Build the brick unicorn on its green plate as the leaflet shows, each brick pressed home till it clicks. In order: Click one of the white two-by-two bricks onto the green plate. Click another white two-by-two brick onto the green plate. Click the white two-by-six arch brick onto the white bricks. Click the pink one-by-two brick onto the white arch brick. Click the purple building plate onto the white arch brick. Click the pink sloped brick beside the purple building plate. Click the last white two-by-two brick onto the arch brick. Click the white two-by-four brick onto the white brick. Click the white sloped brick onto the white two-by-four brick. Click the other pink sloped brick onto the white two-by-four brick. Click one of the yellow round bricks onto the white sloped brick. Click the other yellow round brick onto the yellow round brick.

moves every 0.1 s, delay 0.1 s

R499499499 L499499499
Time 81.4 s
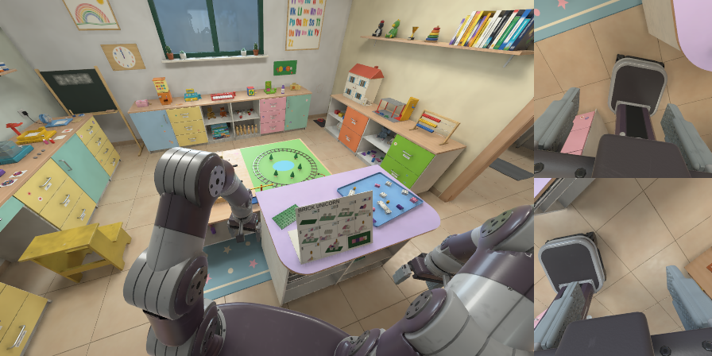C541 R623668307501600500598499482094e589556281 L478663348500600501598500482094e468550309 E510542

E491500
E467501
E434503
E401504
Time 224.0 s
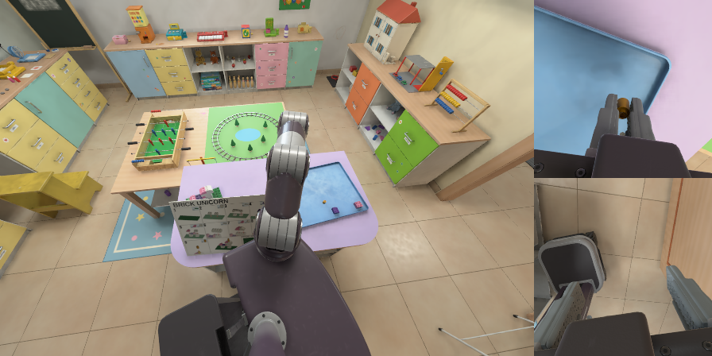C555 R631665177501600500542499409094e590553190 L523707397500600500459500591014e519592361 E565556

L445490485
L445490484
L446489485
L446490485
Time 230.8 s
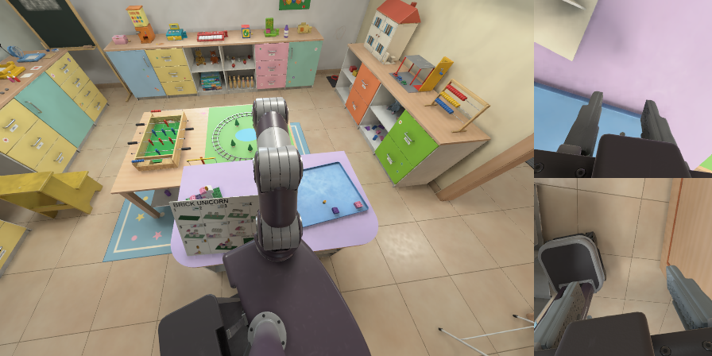C555 R632665177501600500542499409094e591553190 L502698373499600500459500591045e501575351 E565556

L554508497
L554508495
L554508493
L554507492
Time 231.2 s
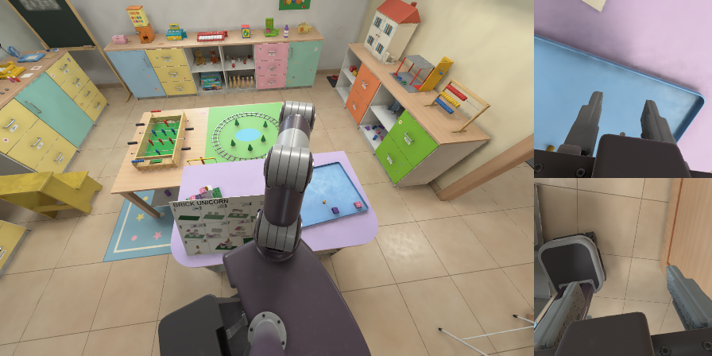C555 R632665177501600500542499409094e590553190 L526702372499600500459500591045e519578351 E565556

L553507491
L553508490
L553508491
L554508491
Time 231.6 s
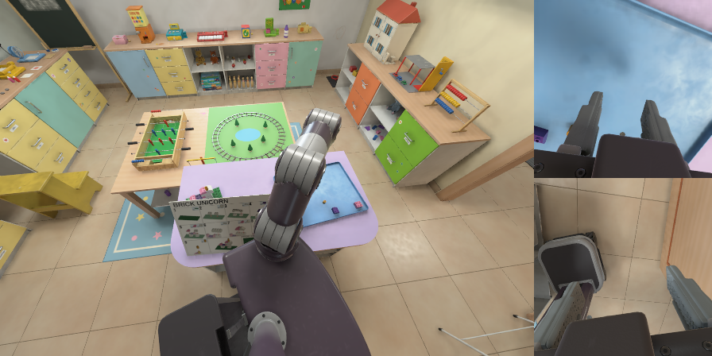C555 R631665177501600500542499409094e590553190 L549705368499600500459500591045e536582348 E565556

L554508491
L550509491
L544512492
L532514494
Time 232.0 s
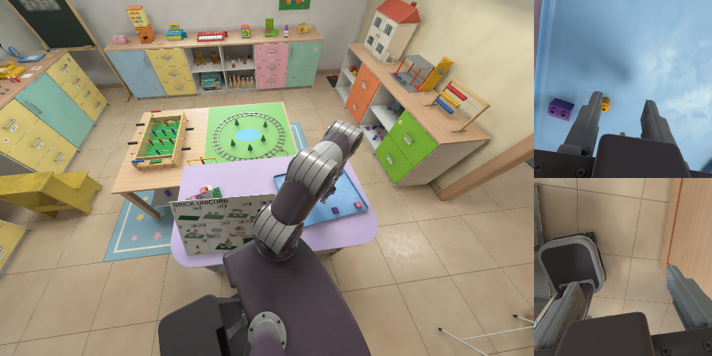C555 R631665177501600500542499409094e590553190 L571709364499600500459500591045e550588343 E565556

L518516497
L506513499
hold
hold
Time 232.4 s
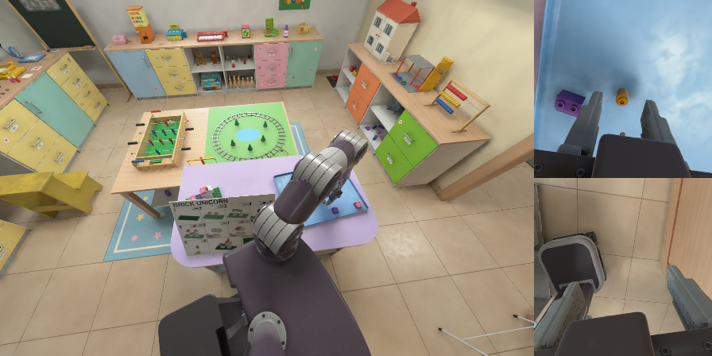C555 R631665177501600500542499409094e590553190 L578715363499600499459500591045e556596341 E565556

hold
hold
L500500500
L500501500
L500507500
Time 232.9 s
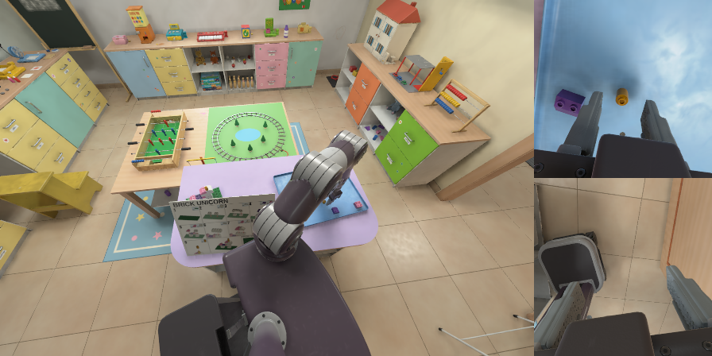C555 R631665177500600500542499409094e590553190 L578715363500600500459500591045e556596341 E565556

L500513499
L500514499
L499512499
L499507500
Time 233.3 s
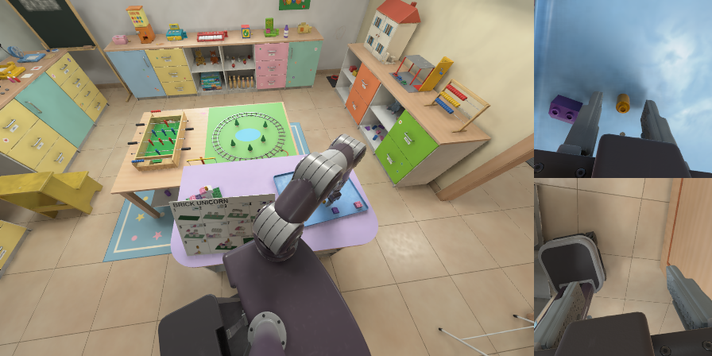C555 R631665177501600500542499409094e590553190 L579720363500600499459500591045e557600342 E565556

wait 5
L499499500
hold
hold
L499499499501500500460
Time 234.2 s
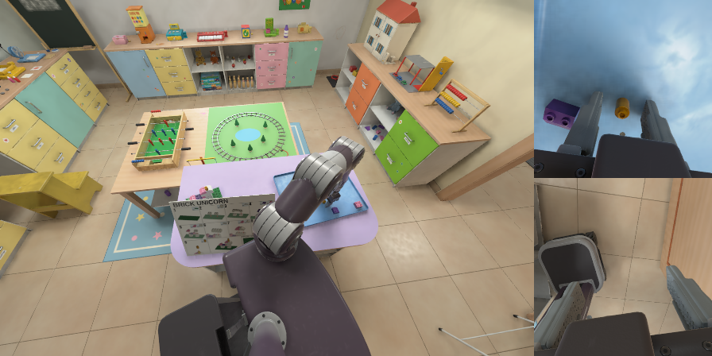C555 R631665177500600500542499409094e590553190 L579722363500600500459500591045e557602342 E565556

L499499499501500500460
L499499500500500500475
hold
L499493500
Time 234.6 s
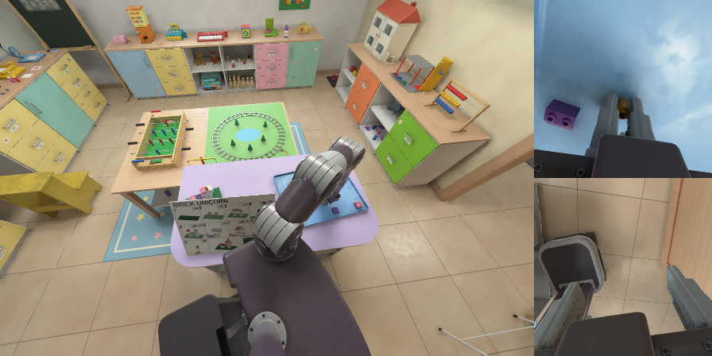C555 R631665177500600500542499409094e590553190 L579722363500600500459500591014e557602342 E565556

L499483500
L493476500
L483474502
L470477505
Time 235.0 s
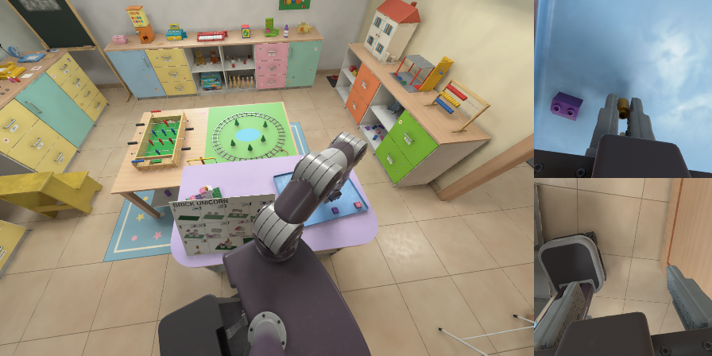C555 R631665177500600500542499409094e590553190 L577715363500600501459500591014e556596341 E565556

L457481507
L449486508
L446489509
L444490509
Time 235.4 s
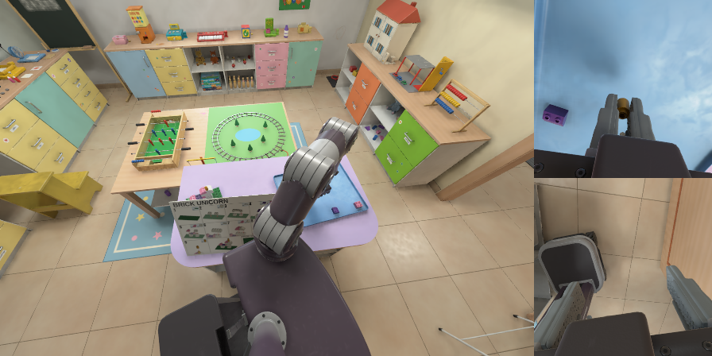C555 R631665177500600500542500409094e590553190 L561707366501600500459500591014e545586345 E565556

L445490509
L445491508
L445491508
L444491508
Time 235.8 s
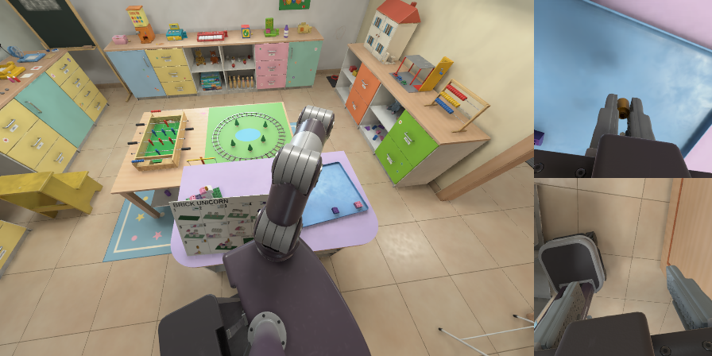C555 R631665177500600500542500409094e590553190 L538703370501600500459500591014e529580350 E565556

L444491507
L444491504
L444490502500500500500
L444490500
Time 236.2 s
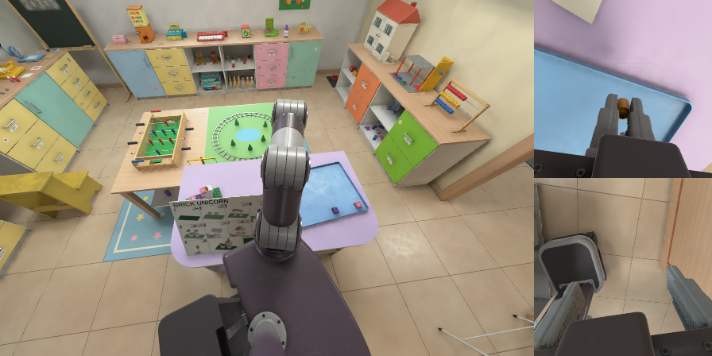C555 R632665177500600500542500409094e591553190 L514699373500600501459500591014e512576352 E565556

L443490499
L444491498
L444491497
L444491498
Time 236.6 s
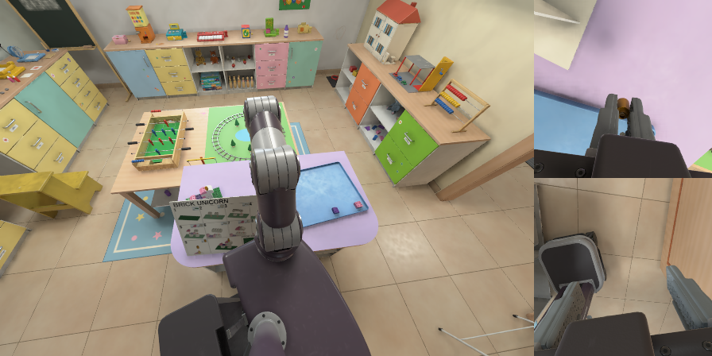C555 R632665177501600500542500409094e591553190 L490695373501600501459500591014e494573349 E565556

L444491497
L444491497
L444491497
L444490498
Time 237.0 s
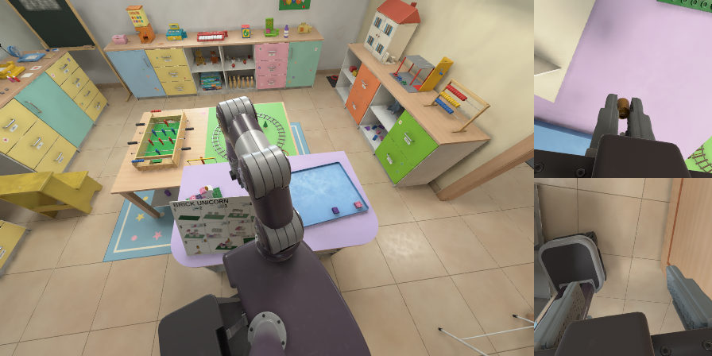C555 R632665177501600500542500409094e591553190 L466691372501600500460500591014e479572345 E565556

L444491498
L444491498
L444492497
L448494497
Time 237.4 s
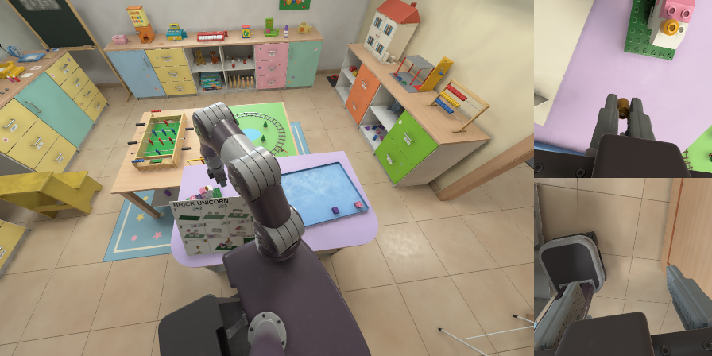C555 R632665177501600500542500409094e591553190 L442687371501600500459500591014e467574340 E565556

L454498498
L467504499
L483510499
L494511499
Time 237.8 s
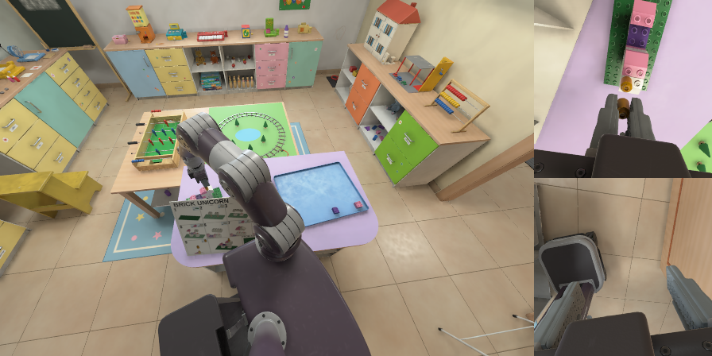C555 R632665177501600500542500409094e591553190 L424686371500600500459500591014e458579338 E565556

hold
hold
hold
hold
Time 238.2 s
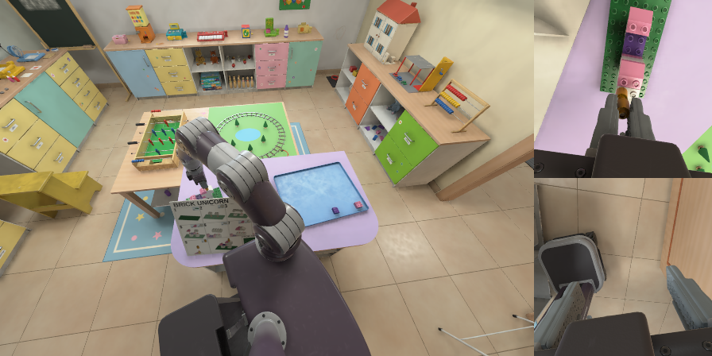C555 R632665177501600500542499409094e591553190 L422689370500600500459500591014e456582338 E565556

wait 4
L502500499
L502501499501500501500
L501501499
L501502499
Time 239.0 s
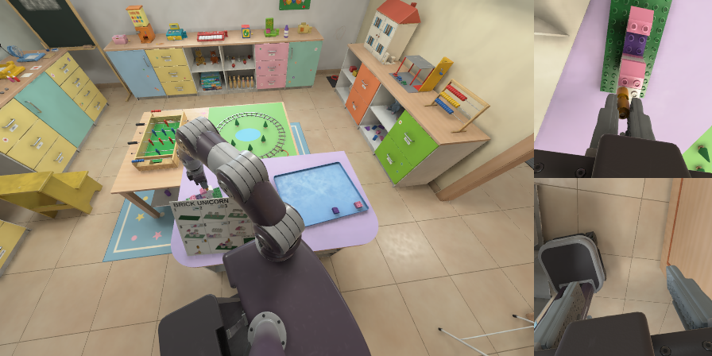C555 R632665177501600500542499409094e591553190 L422690370499600501459499591014e457582338 E565556

L501504499
L501505500
L500506500
L501509500
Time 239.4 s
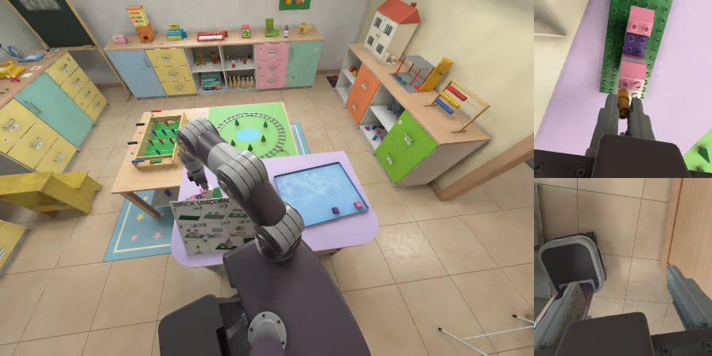C555 R632665177501600500542499409094e591553190 L422691370499600501459499591014e456583338 E565556

L501510500
L501509500
L501507500
L501505500
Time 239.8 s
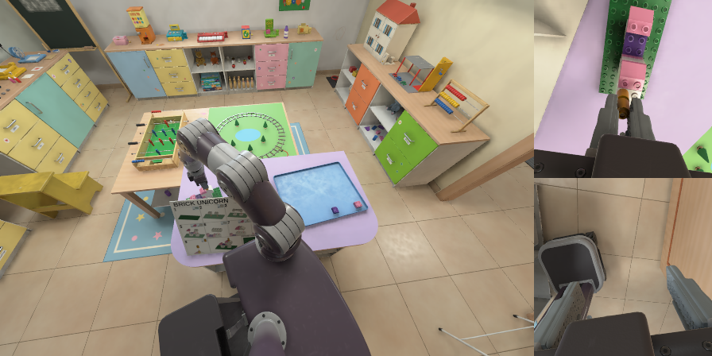C555 R631665177500600500542500409094e590553191 L421691371498600501459498591014e456583340 E565556

L501504500
hold
hold
L500500500
L500497500
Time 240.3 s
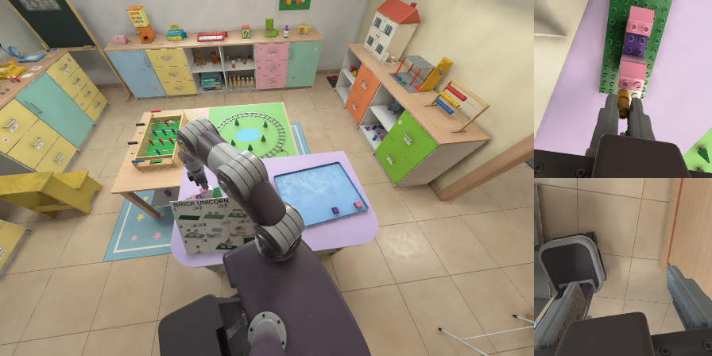C555 R632665177501600500542500409094e591553191 L422691371498600501459499591014e456583339 E565556

L500496500
L500498499
L500502499
L501504499
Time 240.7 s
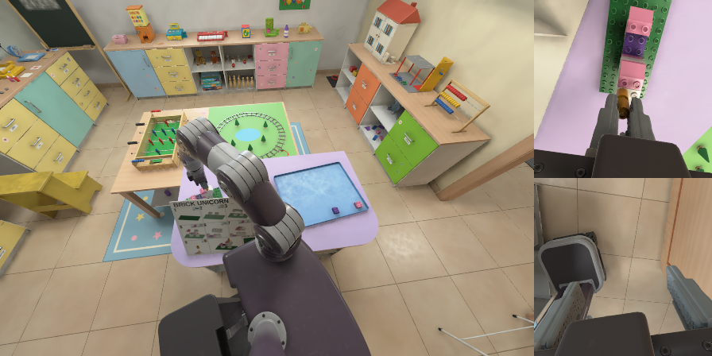C555 R632665177501600500542499409094e591553190 L422691370499600501459499591014e456582338 E565556

L501506500
L501508500
hold
hold
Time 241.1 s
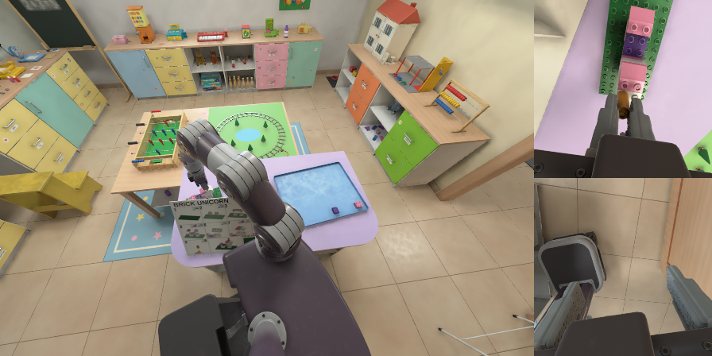C555 R632665177501600500542500409094e591553191 L422692371499600501459499591014e456584339 E565556

L500503500499500500500
L500501500
L500500500
hold
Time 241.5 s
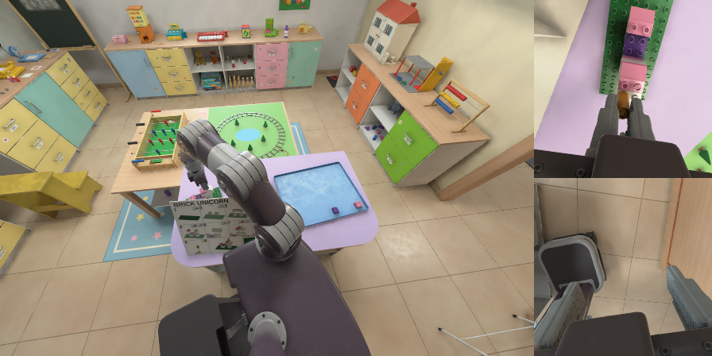C555 R632665177501600500542499409094e591553190 L422692370499600500459499591014e456584339 E565556

hold
L501500499500500500540
L501500500500500500540
L500500500500500500540
L500499500500500500526
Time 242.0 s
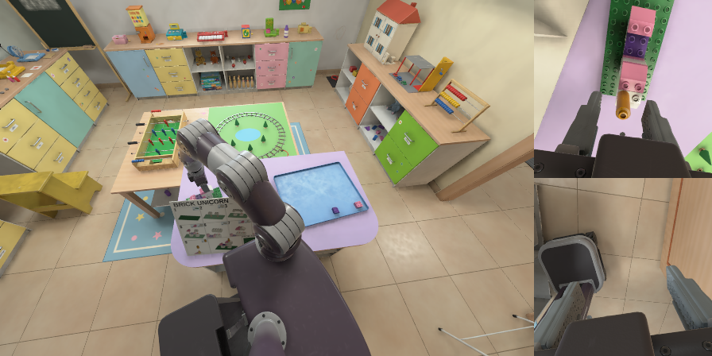C555 R632665177501600500542499409094e591553190 L422692370499600500459499591054e456584339 E565556

hold
hold
L501494499
L501486499
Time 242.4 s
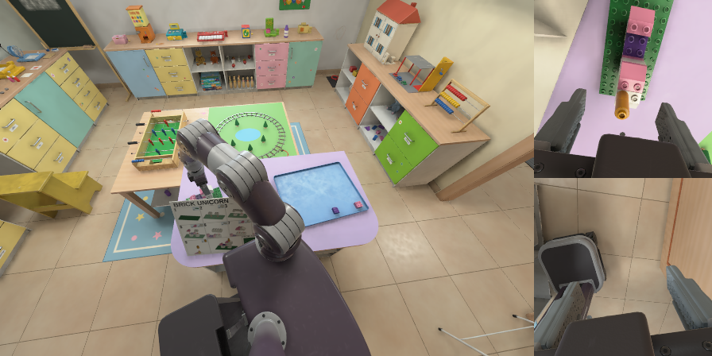C555 R632665177501600500542499409094e591553190 L422692370499600500459500591080e456584339 E565556

L502478503500499500500
L504474509500496500500
L508476519500491500500
L513482530500486500500
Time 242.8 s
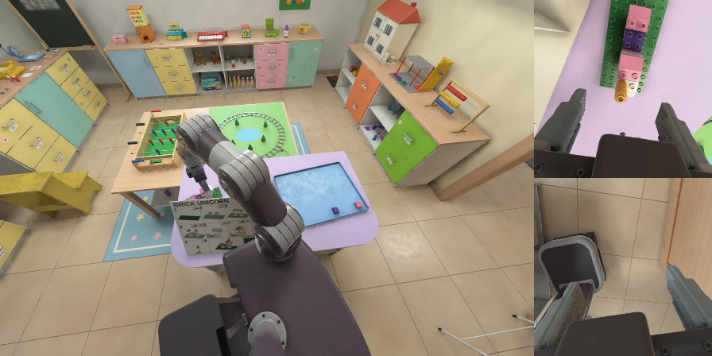C555 R632665177501600500542499409094e591553190 L423684372499600500457499590080e458578338 E565556

L517488537500482499500
L517491538500481499500
L515493532500485499500
L511495523500491500500
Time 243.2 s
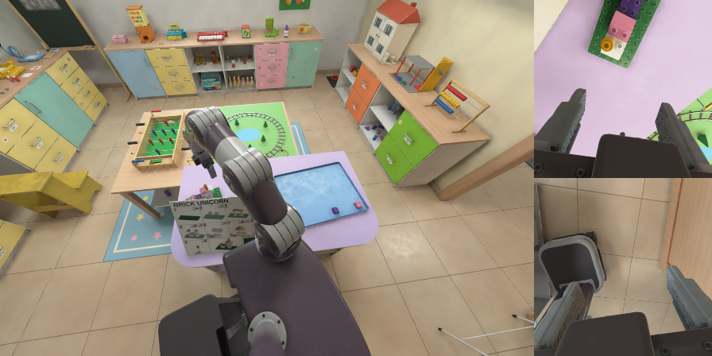C555 R632665177501600500542499409094e591553190 L429678387499600500436500577080e463579344 E565556

L506497514500495500500
hold
L501499500501500500500
hold
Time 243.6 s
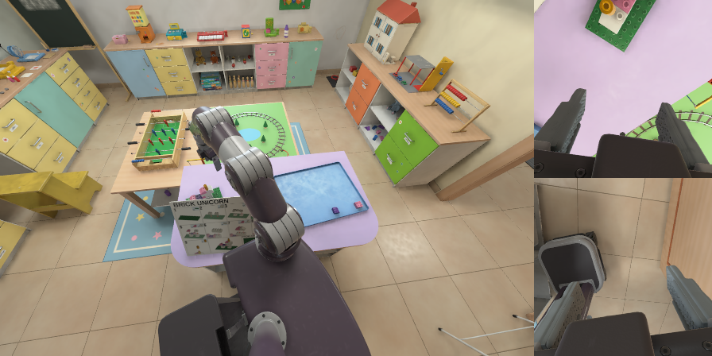C555 R632665177501600500542499409094e591553190 L432677394500600499429501570080e465581348 E565556

hold
hold
hold
hold
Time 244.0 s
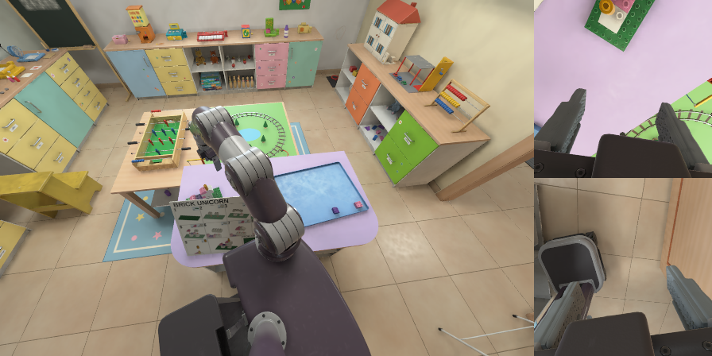C555 R632665177501600500542499409094e591553190 L432677394500600500429500570080e466581348 E565556

hold
hold
hold
hold
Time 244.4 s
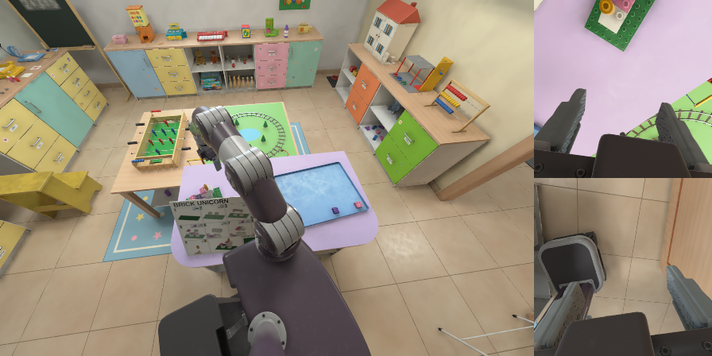C555 R632665177501600500542499409094e591553190 L432677394500600500429500571080e466581348 E565556

hold
